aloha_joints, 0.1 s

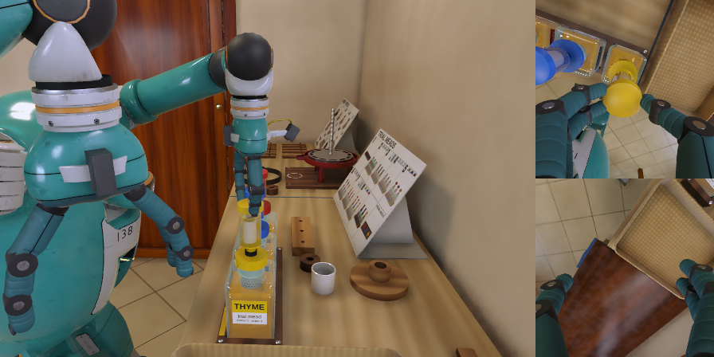R joints 95 117 -57 117 119 -104 -11, 305 -426 338, 0 0 -100, 77 64 0, 121, tips 0 -70 146, 12 69 147, -12 68 147. L joints 124 21 -74 76 -71 94 8, 411 -120 290, 0 0 -100, 27 -96 0, 35, tips 0 25 145, 12 -27 146, -12 -27 146. Torso joints 462. Base. Camera 459 -714 544, -3 94 -34, 100 3 0
[2.160, 0.364, -1.294, 1.319, -1.232, 1.641, 0.137, 0.28, 0.000, 0.025, 0.145, 0.012, -0.027, 0.146, -0.012, -0.027, 0.146, 1.650, 2.044, -0.987, 2.038, 2.076, -1.813, -0.192, 0.96, 0.000, -0.070, 0.146, 0.012, 0.069, 0.147, -0.012, 0.068, 0.147, 0.462, 0.000, 0.000, 0.000]

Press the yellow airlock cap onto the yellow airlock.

[2.152, 0.363, -1.299, 1.329, -1.239, 1.631, 0.142, 0.16, 0.000, 0.000, 0.134, 0.012, -0.004, 0.139, -0.012, -0.002, 0.138, 1.650, 2.045, -0.987, 2.038, 2.076, -1.813, -0.192, 0.96, 0.000, -0.070, 0.145, 0.012, 0.069, 0.146, -0.012, 0.068, 0.146, 0.462, 0.000, 0.000, 0.000]
